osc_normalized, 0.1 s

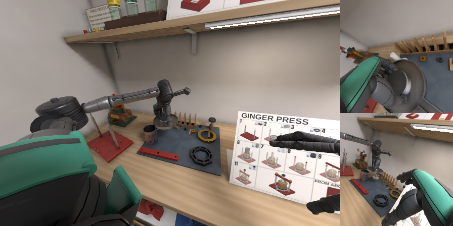R 375 1 272, -4 64 -77, 49 68 54, 96, tips 15 -12 123, 21 106 124, 4 106 125, -13 107 122, -28 104 102. L 441 471 173, 0 -1 -100, -44 -90 1, 59, tips 15 -11 124, 21 -85 125, 4 -86 126, -12 -79 122, -28 -80 109. Base. Head 46 26. Camera 106 66 505, 58 64 -49, 71 -70 -7

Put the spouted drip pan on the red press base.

[0.000, 0.000, 0.000, 0.000, 0.000, 0.000, -1.00, 0.000, 0.000, 0.000, 0.000, 0.000, 0.000, 0.000, 0.000, 0.000, 0.000, 0.000, 0.000, 0.000, 0.000, 0.000, -0.065, 0.073, 0.095, -0.005, 0.002, -0.105, 0.08, 0.000, 0.000, 0.000, 0.000, 0.000, 0.000, 0.000, 0.000, 0.000, 0.000, 0.000, 0.000, 0.000, 0.000, 0.000, 0.000, 0.000, 0.000, 0.000, 0.000]
